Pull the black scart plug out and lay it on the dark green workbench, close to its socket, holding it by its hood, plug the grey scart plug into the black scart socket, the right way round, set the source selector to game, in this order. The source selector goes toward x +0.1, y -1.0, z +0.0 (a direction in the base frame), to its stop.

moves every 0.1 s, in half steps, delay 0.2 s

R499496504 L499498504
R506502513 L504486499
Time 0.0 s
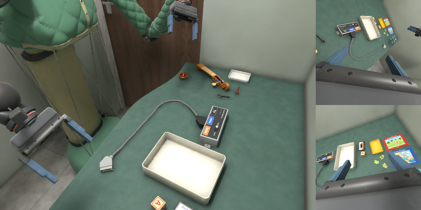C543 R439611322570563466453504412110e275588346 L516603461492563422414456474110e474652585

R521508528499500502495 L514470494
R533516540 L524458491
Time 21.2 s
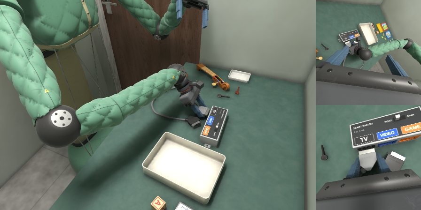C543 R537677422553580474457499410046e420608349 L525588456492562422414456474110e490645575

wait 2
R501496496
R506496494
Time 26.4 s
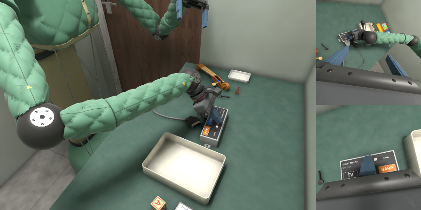C543 R548667397556579474457500410000e416597340 L525588456492563422414456474110e490645575

hold
hold
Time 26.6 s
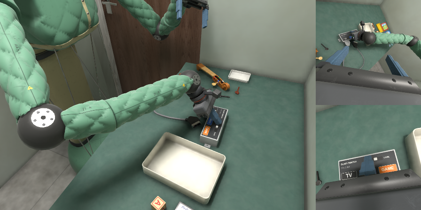C543 R548668397556579473457500410000e416598341 L525588456492563422414456474110e490645575

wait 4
R496496494
R492496487
R490496480
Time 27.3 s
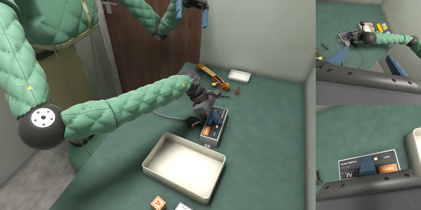C543 R548668397556579473457500410000e416598341 L525588456492563422414456474110e490645575

R489498482
R491498482
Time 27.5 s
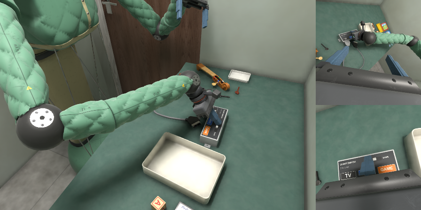C543 R548668396556579473457500410000e415598340 L525588456492562422414456474110e490645575

R492498487
hold
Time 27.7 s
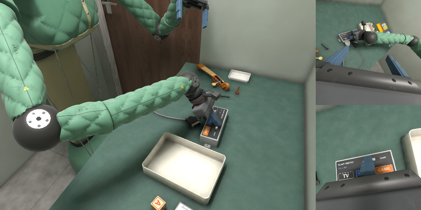C543 R547668394556579474457500410000e414597339 L525588456492563422414456474110e490645575

R496496499
hold
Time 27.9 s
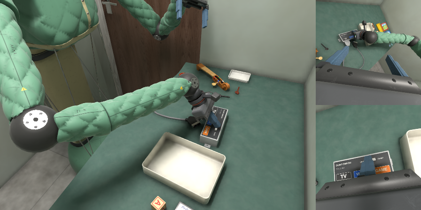C543 R546668393556579474457500410000e413597338 L525588456492563422414456474110e490645575

hold
R499480502
R498462506498502499525
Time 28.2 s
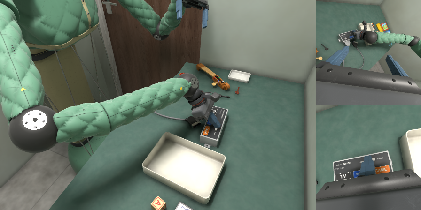C543 R546668393556579474457500410000e413597338 L525588456492563422414456474110e490645575

R490440511
R480428517500500500540
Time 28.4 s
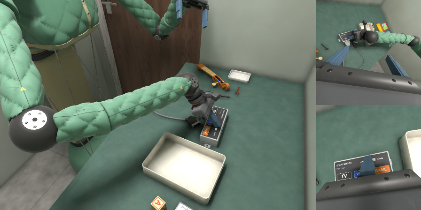C543 R546664393556578473457500410000e413596337 L525588456492563422414456474110e490645575

R473416519500500500540
R465416518500500500540
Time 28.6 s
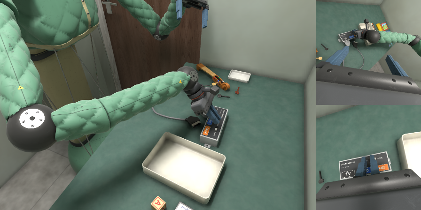C543 R545659394556578473457500410023e413595337 L525588456492563422414456474110e490645575

R463422516500500500540
R469430513500500500537
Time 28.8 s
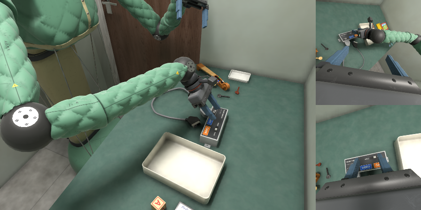C543 R542651396556578473457500410062e412591335 L525588456492563422414456474110e490645575

R475446511
R482462509
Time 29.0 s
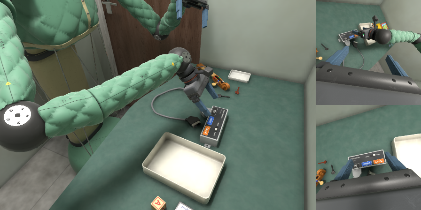C543 R538643398556578473457500410103e411588333 L525588456492563422414456474110e490645575

R490482505
hold
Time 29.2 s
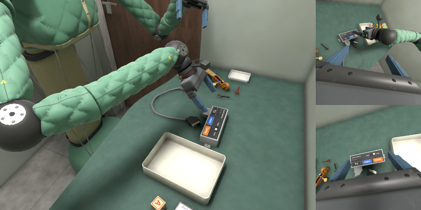C543 R536638399556578473457500410110e410586331 L525588456492563422414456474110e490645575

hold
hold
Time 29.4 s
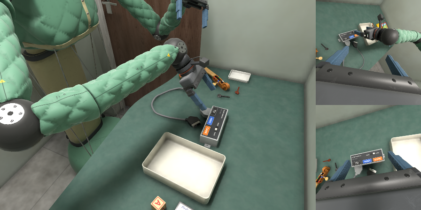C543 R535637399556578473457500410110e410585331 L525588456492563422414456474110e490645575

hold
hold
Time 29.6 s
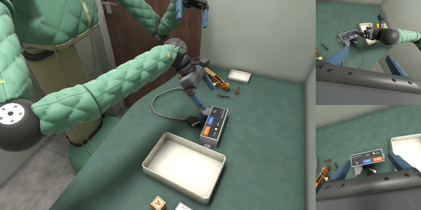C543 R536637399556578473457500410110e410585331 L525588456492563422414456474110e490645575

R498496499
hold
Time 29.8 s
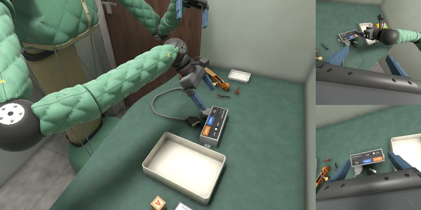C543 R535637399556578473457500410110e410585331 L525588456492563422414456474110e490645575

hold
hold
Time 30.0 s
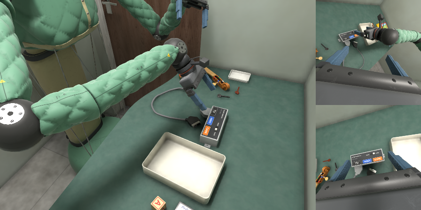C543 R536637399556578473457500410110e410585331 L525588456492563422414456474110e490645575

done
